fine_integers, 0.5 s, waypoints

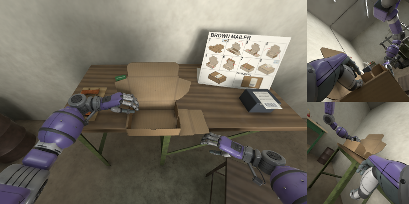R 391 -265 728, 33 52 -79, 42 66 62, 57, tips 15 11 124, 21 83 125, 4 83 125, -13 84 121. L 496 87 888, 7 -77 -63, -5 63 -78, 14, tips 15 -35 123, 21 -65 125, 4 -65 125, -13 -65 122. Base. Head 0 48. Camera 165 0 1307, 67 0 -74, 0 -100 0
39144,-26492,72803,7783,26998,9357,5686,1460,1097,12424,2098,8258,12502,398,8309,12549,-1277,8370,12116,49572,8723,88826,-1176,27946,-13301,1449,1532,-3517,12310,2128,-6481,12519,386,-6451,12487,-1265,-6490,12181,0,0,0,-5,8393

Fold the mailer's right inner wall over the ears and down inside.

39962,-25176,72943,7791,27009,9331,5675,1467,1076,12423,2094,8276,12503,402,8373,12506,-1280,8354,12114,49542,8612,88078,-1196,27981,-13353,3782,1443,-1235,12496,2126,-6407,12587,362,-6417,12521,-1261,-6485,12184,-2,4,2,0,8367
